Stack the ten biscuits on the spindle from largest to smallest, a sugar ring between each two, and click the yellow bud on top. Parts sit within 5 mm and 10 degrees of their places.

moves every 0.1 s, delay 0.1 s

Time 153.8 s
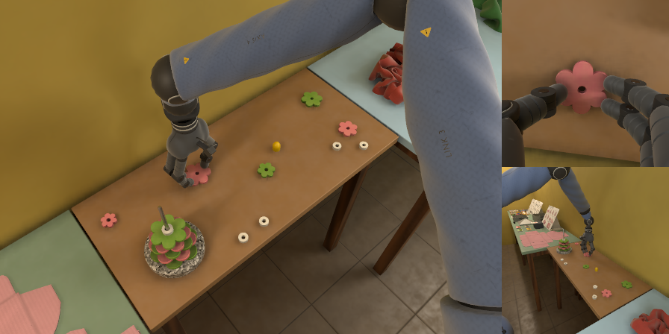C555 R464716402500600500430500428041t500467677i515531678m485531678e556571374

R501488497
R500478495
R499465487
R498458479501501500500e504478488
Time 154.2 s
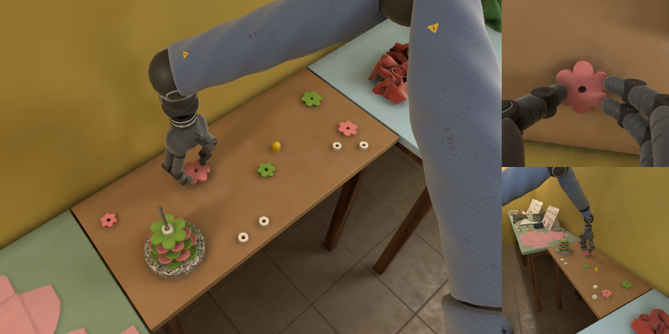C555 R464708399500600500430500428041t500467677i515531678m485531678e559567372

R497454473500502500500
R496454469500503499500
R496456468500503499500
R496457468499502500500
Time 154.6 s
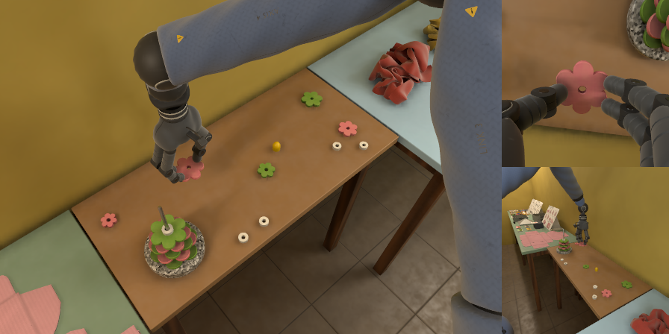C555 R462689387500600501428501431041t500467677i515531678m485531678e562556365

R496457467499502500500
R495456467500503499500
R495456465500503499500
R495458463499503500500e499480483
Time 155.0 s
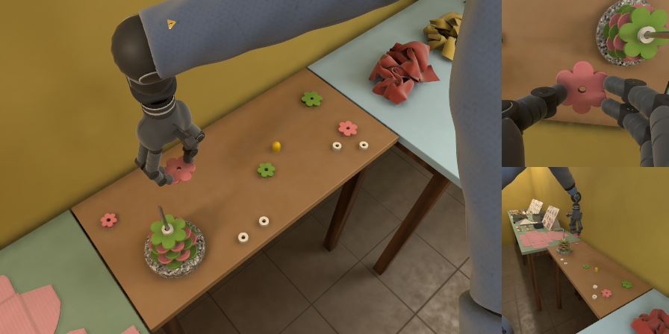C555 R460670373500600501425501434041t500467677i515531678m485531678e565547359

R495463460499503500500
R494468457
R494480456499502499500
R494492457e491509507
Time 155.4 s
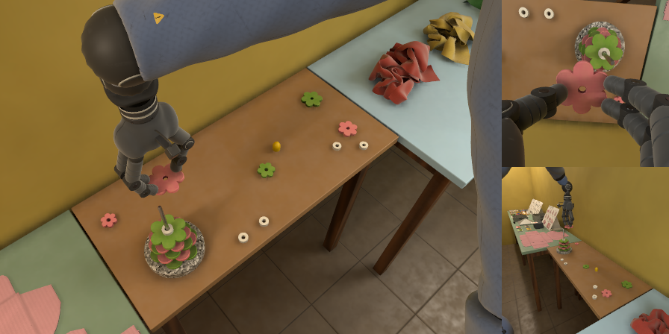C555 R457658356500600501423500436041t500468677i515531678m485531678e565539352

R496506471e492519516
R499513488
R501509496
hold
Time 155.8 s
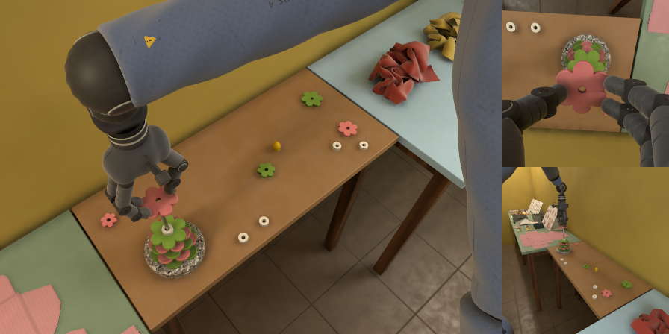C555 R456662348500600500423501437041t500468677i515531678m485531678e562544356

hold
hold
R499502499
R498506498
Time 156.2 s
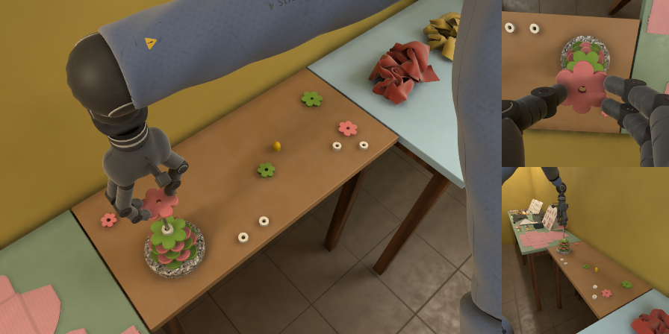C555 R456662348500600500423500437041t500468677i515531678m485531678e562544356

R498507498
R500506498
R501505498
R501506499
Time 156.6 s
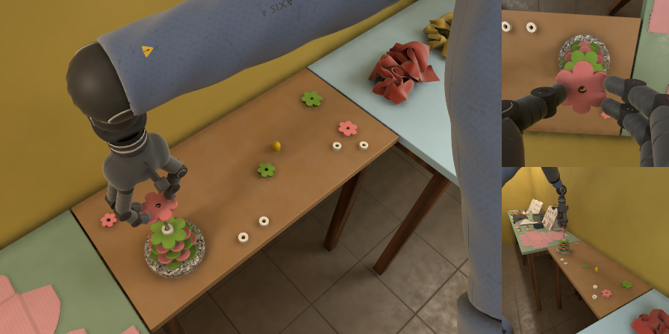C555 R455665348500600500423500437041t500467677i515531678m485531678e561545357

R501508499
R501509499
R501513499
R501519498
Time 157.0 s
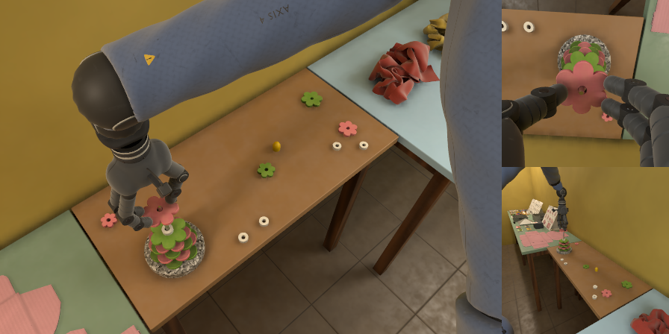C555 R455670348500600500423500437041t500467677i515531678m485531678e559548358

R501526498
R501530499
R501526499500500501500
R501519498
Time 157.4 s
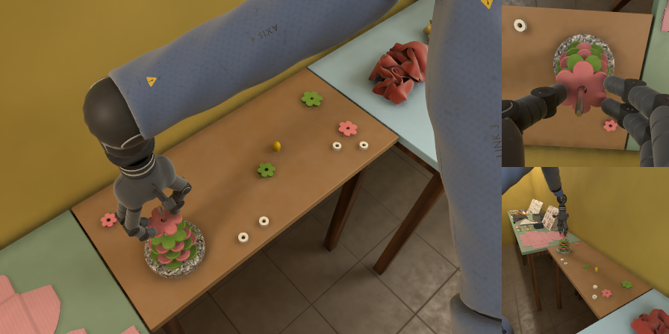C555 R455683348501600500423500437041t500467677i515531678m485531678e556553362

R501512498
R501508498
R501504499
hold
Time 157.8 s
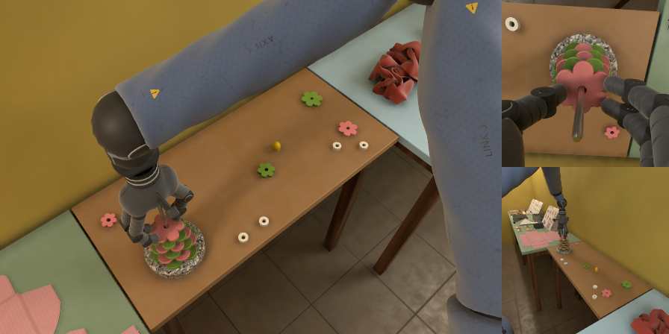C555 R455687348500600500423500437041t500467677i515531678m485531678e555555363

hold
hold
R501499498t500511497m500492498
Rt500507498i500496499m500496499
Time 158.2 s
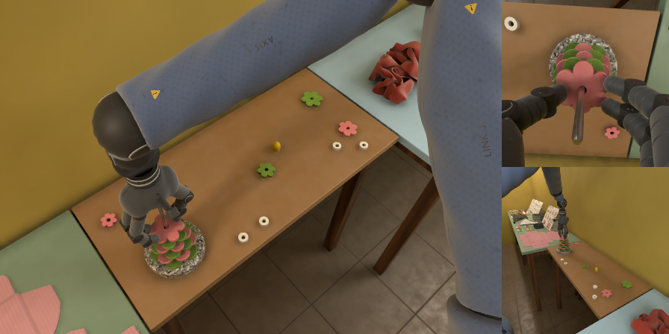C555 R455687348500600500423500437041t500467677i515531678m485531678e555556364

Rt500498499i500503499m500503499
Rt500492500i500508500m500508500
Rt500491500i500509500m500509500
R501496499
R501489499t500497500m500503500
